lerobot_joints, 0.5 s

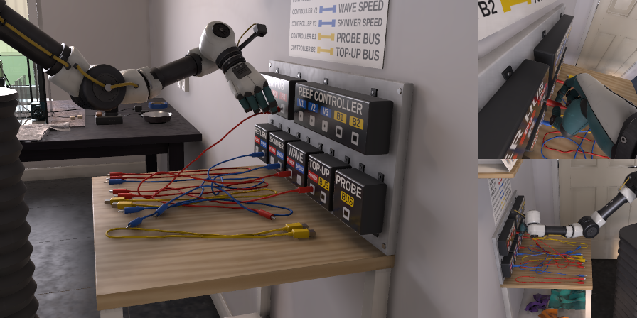R joints 45 8 61 -40 -97 117, 588 -438 184, 41 -25 -88, -52 -86 0, 1, tips 17 34 106, 20 56 108, 6 45 63, -11 43 56, -22 42 51. Torso joints 402. Base. Camera -252 -1156 373, 69 68 -26, 70 -71 1
{"j1.pos": 45.4, "j2.pos": 7.6, "j3.pos": 60.9, "j4.pos": -40.4, "j5.pos": -97.4, "j6.pos": 117.4, "grip.pos": 1, "thumb_x.pos": 17.4, "thumb_y.pos": 34.1, "thumb_z.pos": 106.0, "index_x.pos": 19.8, "index_y.pos": 56.0, "index_z.pos": 108.3, "middle_x.pos": 6.2, "middle_y.pos": 44.9, "middle_z.pos": 62.7, "ring_x.pos": -10.5, "ring_y.pos": 43.3, "ring_z.pos": 55.9, "little_x.pos": -22.1, "little_y.pos": 42.4, "little_z.pos": 50.7, "t1.pos": 402.3, "forward.pos": 0.0, "left.pos": 0.0, "turn_left.pos": 0.0}

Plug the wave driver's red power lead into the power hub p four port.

{"j1.pos": 46.7, "j2.pos": 7.7, "j3.pos": 59.1, "j4.pos": -40.3, "j5.pos": -97.0, "j6.pos": 117.4, "grip.pos": 0, "thumb_x.pos": 18.1, "thumb_y.pos": 44.2, "thumb_z.pos": 100.1, "index_x.pos": 21.2, "index_y.pos": 43.1, "index_z.pos": 99.5, "middle_x.pos": 6.3, "middle_y.pos": 45.0, "middle_z.pos": 62.6, "ring_x.pos": -10.7, "ring_y.pos": 43.5, "ring_z.pos": 55.8, "little_x.pos": -21.7, "little_y.pos": 42.4, "little_z.pos": 50.7, "t1.pos": 402.3, "forward.pos": 0.0, "left.pos": 0.0, "turn_left.pos": 0.0}
